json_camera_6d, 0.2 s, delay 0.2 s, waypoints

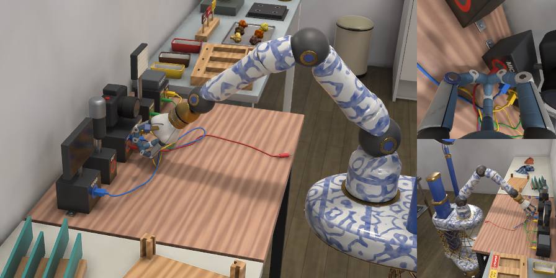R -192 28 1957, -69 52 50, -12 -76 63, 1, tips 0 -5 134, 7 5 132, -8 9 134. Base. Camera 989, 3 -88 -47
{"arm": {"position": [-0.192, 0.028, 1.957], "rotation": [-0.711, -0.378, -0.593, -0.124, -0.763, 0.635], "gripper": 0.001, "thumb": [0.000, -0.005, 0.134], "index": [0.007, 0.005, 0.132], "middle": [-0.008, 0.009, 0.134]}, "base": [0.000, 0.000, 0.000]}

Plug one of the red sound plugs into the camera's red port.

{"arm": {"position": [-0.194, 0.028, 1.958], "rotation": [-0.711, -0.378, -0.593, -0.124, -0.763, 0.634], "gripper": 0.008, "thumb": [0.000, 0.012, 0.120], "index": [-0.010, -0.006, 0.116], "middle": [0.011, -0.006, 0.114]}, "base": [0.000, 0.000, 0.000]}
